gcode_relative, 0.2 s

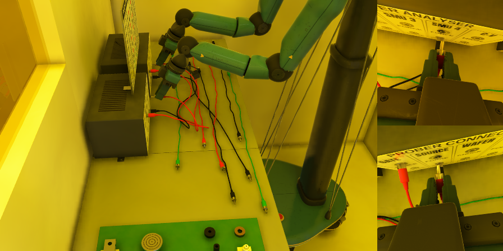R 620 -185 122, 50 0 -87, 0 -100 0, 12. L 620 73 123, 50 0 -87, 0 -100 0, 12. Base. Camera 561 1235 895, -3 -78 -62, -100 6 -2

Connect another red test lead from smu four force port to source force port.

T1 G91 G1 X1.6 Y0.0 Z-0.2 A0.0 B0.0 C0.0 S6.3
T2 G91 G1 X3.2 Y0.1 Z-0.3 A0.0 B0.0 C0.0 S6.2
